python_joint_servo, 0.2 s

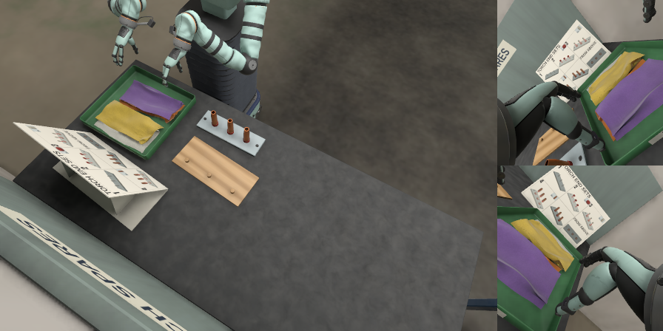R joints 48 28 -34 120 60 -128 99, 498 -95 155, 19 0 -98, 98 0 19, 81, tips 13 -9 103, 18 86 105, 4 89 105. L joints 39 21 -24 125 56 -133 88, 486 119 156, 19 0 -98, -98 0 -19, 81, tips 13 9 103, 18 -86 105, 3 -89 105. Torso joints 279. Base. Camera 1026 754 1028, -38 -20 -91, -50 86 2
right.servo_j([0.834, 0.492, -0.596, 2.102, 1.045, -2.238, 1.734])
right.gripper.move(0.081)
right.move_thumb(0.013, -0.009, 0.103)
right.move_index(0.018, 0.086, 0.105)
right.move_middle(0.004, 0.089, 0.105)
left.servo_j([0.686, 0.365, -0.414, 2.174, 0.974, -2.314, 1.545])
left.gripper.move(0.081)
left.move_thumb(0.013, 0.009, 0.103)
left.move_index(0.018, -0.086, 0.105)
left.move_middle(0.003, -0.089, 0.105)
torso.move(0.279)
base.move(0.000, 0.000, 0.000)

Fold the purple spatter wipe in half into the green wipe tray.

right.servo_j([0.823, 0.479, -0.583, 2.163, 1.080, -2.327, 1.784])
right.move_thumb(0.013, -0.010, 0.103)
right.move_index(0.018, 0.089, 0.105)
right.move_middle(0.004, 0.090, 0.105)
left.servo_j([0.675, 0.337, -0.400, 2.230, 1.001, -2.400, 1.577])
left.move_thumb(0.013, 0.010, 0.103)
left.move_index(0.018, -0.089, 0.104)
left.move_middle(0.004, -0.090, 0.105)
